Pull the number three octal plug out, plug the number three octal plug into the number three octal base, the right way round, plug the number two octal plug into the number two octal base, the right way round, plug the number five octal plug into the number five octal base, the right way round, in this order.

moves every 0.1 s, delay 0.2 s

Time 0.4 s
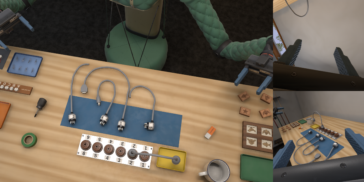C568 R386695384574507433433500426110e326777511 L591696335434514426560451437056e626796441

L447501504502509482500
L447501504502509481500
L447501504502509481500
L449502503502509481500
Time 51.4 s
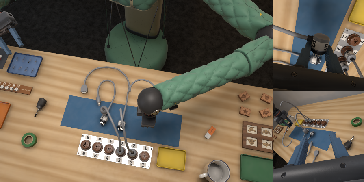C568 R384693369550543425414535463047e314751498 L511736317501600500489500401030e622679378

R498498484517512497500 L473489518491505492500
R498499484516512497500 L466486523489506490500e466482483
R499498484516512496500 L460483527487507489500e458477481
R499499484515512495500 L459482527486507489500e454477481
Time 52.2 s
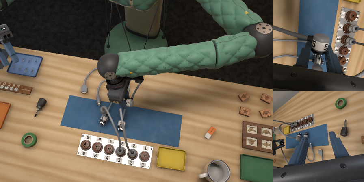C568 R384693353533571438415551514047e318735473 L482726334526590466468475409030e596665367

R500499483515512495500 L455487507488508487500e434482487
R501499483515512495500 L454489502488509487500e433484490
R502498483515512495500 L453490497489510487500e433485493
R502498483515512495500 L453490494490510487500e433487496
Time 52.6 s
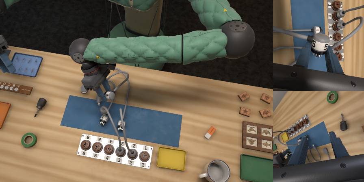C568 R384694346530581450424552539047e323729462 L463721335536577448452468419030e570655362

R503498483516512495500 L452491492489510487500e432488499
R503498483516511495500e511474478 L452491492489510487500e433490502
R503497484515511494500e507468482 L452491492489510487500e435492505
R503497484515512494500e506464485 L452491492489510486500e436495507
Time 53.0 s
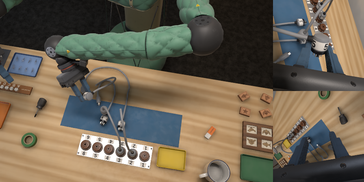C568 R384694338529589465436545562047e328720452 L443718331541561433435468431030e544648362

R505498484516511494500e508463484 L453491492489510486500e437496510
R505497484516511494500e511466482 L455492491489510487500e441497512
R505497485516511494500e513470482 L462494491489510488500e448499512
R506497485516511493500e516474480 L468498490488509488500e454501511
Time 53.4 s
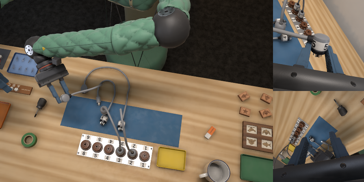C568 R386694332533593481451534580047e330705447 L423716328541541419421472445030e520644367

R506496485516511493500e518473480 L473500490487509488500e471505506
R506497485516510494500e520477479 L475502490487509488500e460506511
R507497486514510494500e522480479 L477503490487509488500e461504513
R508499487514510494500e522483479 L476501491486509488500e460505514
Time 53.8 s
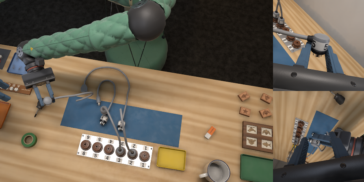C568 R387693326539592495465520591047e336693440 L413716324537522410412478459030e505643371

R508506491511507496500e518493483 L478501492487509489500e465509511
R511512494507505497500 L479502493488508489500
R511514498 L485501495492506492500
R508511500 L490500497495504495500
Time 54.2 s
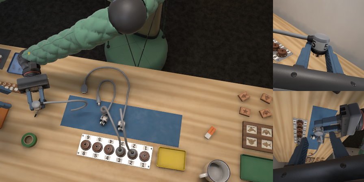C568 R390696321545589505476506597047e341689435 L403717320527500404405487473030e491643377

R505504501 L496498498497502498500
hold
hold
hold
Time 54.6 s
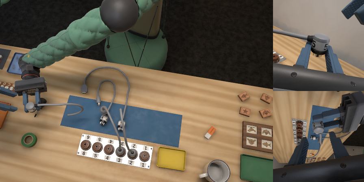C568 R392699321546589505476506597047e341691435 L399718319524493403403490477030e488643379

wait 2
R502498501 L503499501
R502497502
L503498500
L502498500
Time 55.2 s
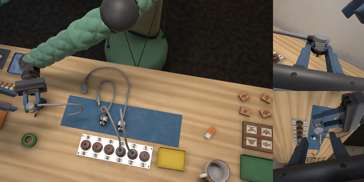C568 R392699321546589505476506597047e341691435 L400718319524494403403490477030e488644378

hold
hold
R506505501
R510512501501500501500
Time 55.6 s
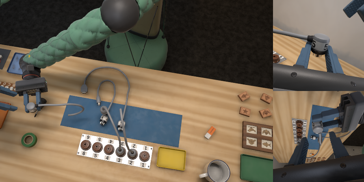C568 R392699321546589505476506597047e341691435 L400718319524494403403490477030e488644378

R514521500
R516526500501500501500
R516527502
R514522502
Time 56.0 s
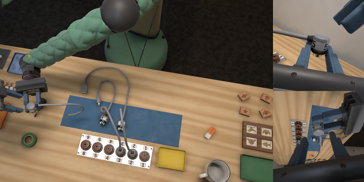C568 R396707321545589506476505597047e341695435 L400718319524494403403490477030e488644378

R510515502
R506509502
R504503501
hold
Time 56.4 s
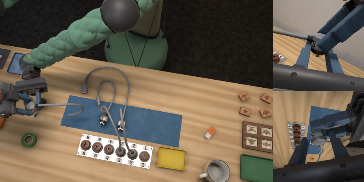C568 R400715322545589507476505597047e341699435 L400718319524494403403490477030e488644378

hold
R501498501500500500460
R501498501500500500460
R501498501500500500460
R501498501500500500460
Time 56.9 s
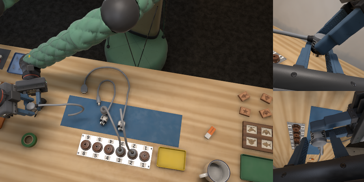C568 R401715322545589507476505597045e341700435 L400718319524494403403490477030e488644378

R502498501500500500490
R502498501500500500490
R502498501500500500490
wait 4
L501498501500500500512
hold
hold
hold
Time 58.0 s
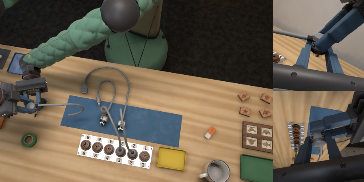C568 R400715322545589507476504597030e341700435 L400718319524494403403490477032e488644378

hold
hold
L501499505
L499500514
L495500525e486507504
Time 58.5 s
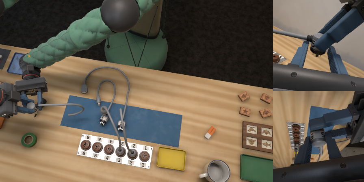C568 R401715322545589507476504597030e341700435 L400718320524494403403490477042e488644378

L492501536e482506507
R501498501 L492500537e482507507
L495500528e486509504
L499499515
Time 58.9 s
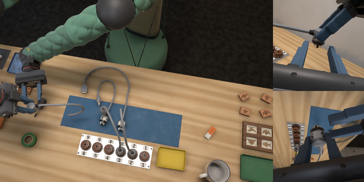C568 R400715322545589507476505597030e341700435 L396719333524493403403490477042e484643381

L500499507
L501499502
hold
hold
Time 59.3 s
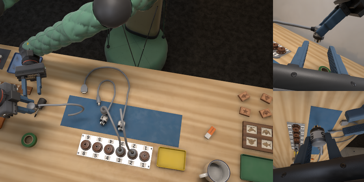C568 R401715322545589507476504597030e341700435 L396719336524494403403490477042e482643382

R507502493500500501500 L511494502500499500500
R514506484500501503500 L523489504500497500500
R526510473500502504500 L540484505501496501500e524489492
R534510467501503503500 L551482506502495502500e532486491
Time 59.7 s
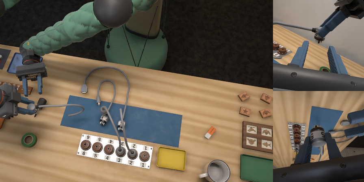C568 R404717317543590507477504597030e344699432 L402717337526494404404490475042e485641381

R541509467503504501500 L556485507504496505500e542488486
R547508469504505499500 L559490507505497509500e551494482
R550507473504505498500 L560497506507498513500e559500478
R551509476504503497500 L560501505508499515500e564504479
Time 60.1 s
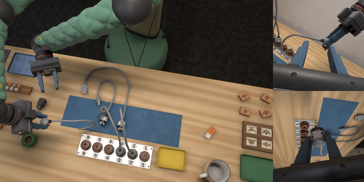C568 R421721304543590509483499598030e360697420 L424712339530502405406483470042e504634377

R551512481502498495500 L560502505508499516500e568507480
R550518487500494494500 L559501505507499515500e569509484
R546522493499491493500 L559497506504498511500e563505490
R541524497499490494500 L558492506499497505500e552499497
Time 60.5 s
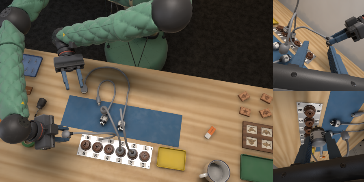C568 R441728296548587513478497598030e378700411 L449713341529519406412467467042e532633370

R529523499498491495500 L556485507494496497500e538491504
R518522500499492497500 L551483507491495492500e519479513
R508521501499494499500 L538484506492496492500e504473517
R508521502500494500500 L525488504494497494500e495476515
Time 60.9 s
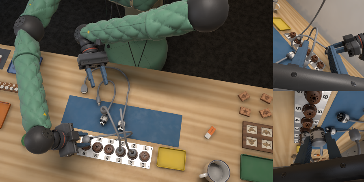C568 R452737295551584518467500595030e388706407 L469709343533512406412467465042e550628373

R505521501500495500500 L512493502e494489507
R506519500500495500500 L504497501
R504514500
R503509501499498501500
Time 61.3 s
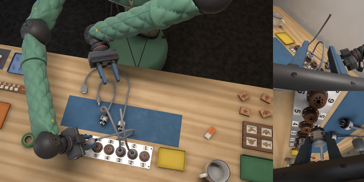C568 R455747295550584522459500591030e394710405 L476706344535505407412469465042e550620377

hold
R500500503
R499498503500500500500
R500499502
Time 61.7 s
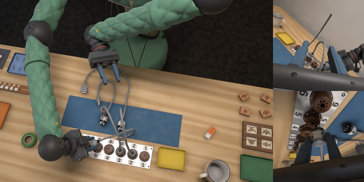C568 R456748295549584522458500591030e394710405 L476706344536505407412469465042e550620377

hold
hold
hold
L499498503
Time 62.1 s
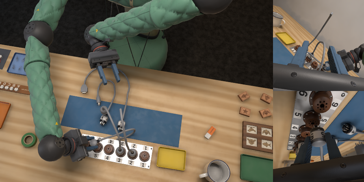C568 R456749295549584523458500591030e395711405 L476706344536505407412469464042e550620377

L498498503
hold
hold
hold
R501500500
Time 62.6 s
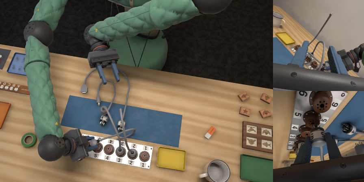C568 R456749295549584523458500591030e395711405 L476706344536505407412469464042e550620377

R502501499
R503502498
R503502498
R501502500
R500502502
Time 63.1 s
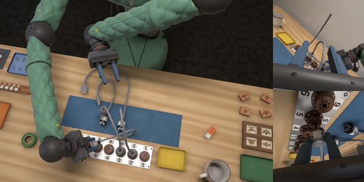C568 R457750293549584523458500591030e398710404 L476706344536505407412469464042e550620377

R499503502
R500503502
R500502502 L499499502
R500502502
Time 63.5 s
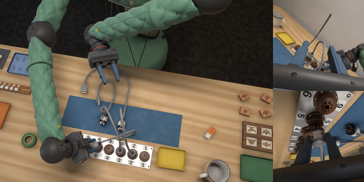C568 R457752293549584523458500591030e398711404 L476706344536505407412469464042e550620377

R500502502
R500502502 L499498501
R500500502
hold
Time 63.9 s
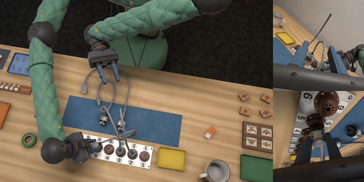C568 R457753293550584523458500591030e398712404 L475706344536505407412469464042e549620377

hold
R500504503
R500508503
R500511503499500501500
R500513503
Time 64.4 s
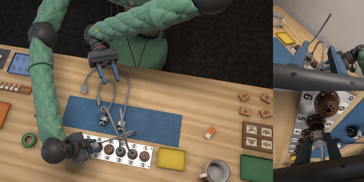C568 R457754293550584522458501591030e398712404 L475706344536505407412469464042e549620377

R500514502500500502500
R501515502
hold
hold
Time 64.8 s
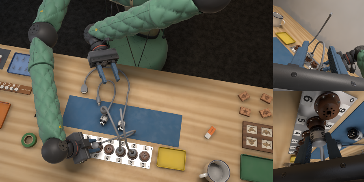C568 R457755293549584522458501591030e399712404 L476706345536505407412469465042e549621377

R500509503
R500505503
R500500503500500500500
R500496502
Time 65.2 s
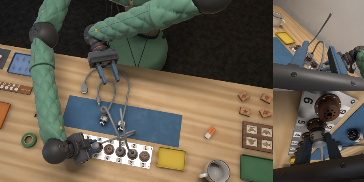C568 R457756293549584522458500591030e399713404 L475706344536505407412469464042e549621377

R500495502
hold
hold
R500495502499500499516
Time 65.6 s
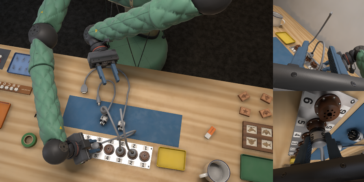C568 R457756293549584523458500591030e399713404 L475706344536505407412470464042e549620377

hold
hold
R499495503500500500500
hold
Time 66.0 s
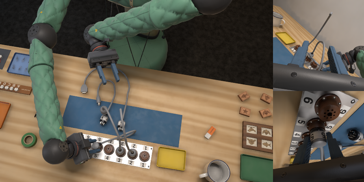C568 R457755293550584522458501591046e398713404 L475706344536505407412469464042e549620377

R499499502
hold
hold
hold
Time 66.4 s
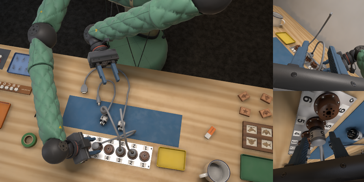C568 R457755293549584523458500591046e398713404 L475706344536505407412469464042e549620377

R495497500
R490497498
R483495495
R480494494500500500524
R483487496500502502500
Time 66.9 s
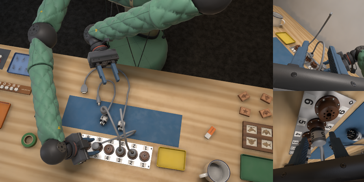C568 R454754292549584522458500591046e399711404 L475706344536505407412469464042e549620377

R489480500500503504500
R495468503500505506500
R500459506501506506500
R502452509501505504500
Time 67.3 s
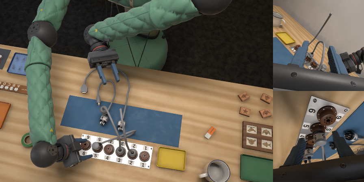C568 R448748290547586521461499592070e398706404 L475706344536505407412469464042e549620377

R503450512500503500500
R503449513499500495500
R504449514499497492500
R504453514499495493500
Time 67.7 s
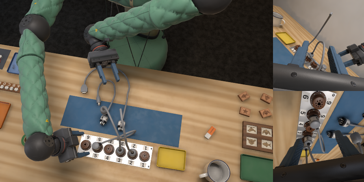C568 R450727293546587519466498594070e392697405 L475706344536505407412469464042e549620377

R505458513499494496500
R505467510500495499500
R503479507500497500500
R501489504
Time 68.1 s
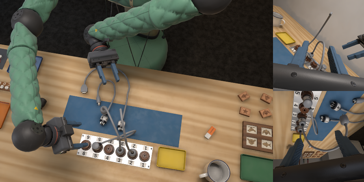C568 R451711297550584521460501592070e391691406 L475706344536505407412469464042e550620377

R499496503500499500500
hold
hold
hold
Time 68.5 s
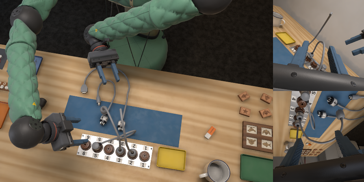C568 R452708298550584522458500591070e391690406 L475706344536505407412470464042e549620377

hold
R499498503
R499498504
hold
hold
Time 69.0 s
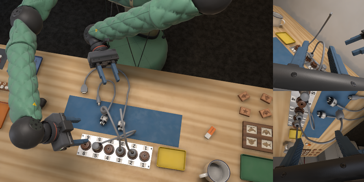C568 R452708299549584522458500591070e390690406 L475706344536505407412469464042e549620377

hold
hold
hold
hold
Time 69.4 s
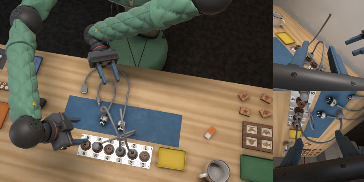C568 R452708299549584522458500591070e390690406 L475706344536505407412469464042e549620377

hold
hold
hold
hold
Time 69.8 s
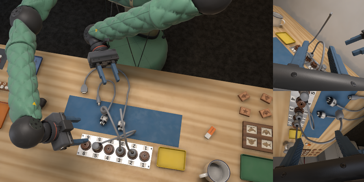C568 R452708299549584522458500591070e390690406 L475706344536505407412469464042e549620377

done
